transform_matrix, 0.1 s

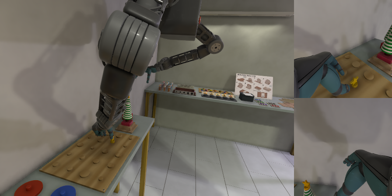R 259 -304 266, 31 52 -79, 95 -20 24, 96, tips 15 -12 123, 21 106 124, 4 106 125, -13 107 122. L 264 190 57, -12 -41 -91, -96 27 0, 17, tips 15 -24 125, 15 -69 125, 7 -44 74, -10 -40 66. Base. Camera -83 799 479, 24 -92 -30, -96 -27 7
right matrix: 0.035 0.950 0.309 0.259 0.828 -0.201 0.524 -0.304 0.560 0.238 -0.794 0.266; gripper: 0.096; thumb: 0.015 -0.012 0.123; index: 0.021 0.106 0.124; middle: 0.004 0.106 0.125; ring: -0.013 0.107 0.122
left matrix: -0.245 -0.962 -0.118 0.264 -0.872 0.272 -0.406 0.190 0.423 0.003 -0.906 0.057; gripper: 0.017; thumb: 0.015 -0.024 0.125; index: 0.015 -0.069 0.125; middle: 0.007 -0.044 0.074; ring: -0.010 -0.040 0.066
base: 0.000 0.000 0.000

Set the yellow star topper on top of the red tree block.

right matrix: 0.035 0.950 0.309 0.259 0.827 -0.201 0.524 -0.304 0.560 0.237 -0.794 0.266
left matrix: -0.241 -0.964 -0.117 0.263 -0.873 0.268 -0.407 0.190 0.424 0.004 -0.906 0.057; thumb: 0.015 -0.024 0.124; ring: -0.010 -0.040 0.065
